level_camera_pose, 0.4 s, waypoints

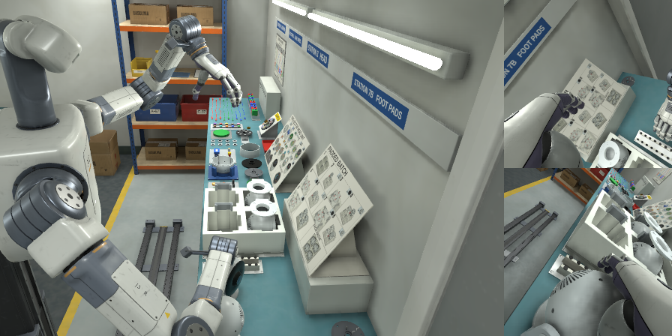R -71 827 846, 0 100 5, -3 -5 100, 96, tips 16 -36 106, 21 130 107, 4 131 108, -12 131 104, -31 125 83. L -100 327 1045, 0 100 0, -92 0 40, 96, tips 15 21 118, 21 -115 119, 4 -115 120, -12 -115 116, -28 -113 96. Base. Camera 929, 2 47 88, 100 -4 0
R482707462500600505497495600096t500500500i500500500m500500500r500500500l500500500 L475582511500600500408500540096t500500500i500500500m500500500r500500500l500500500 B500500500

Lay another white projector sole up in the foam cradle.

R482707462500600505498495600096t500504503i500494505m500494505r500494505l501495506 Lt501500500
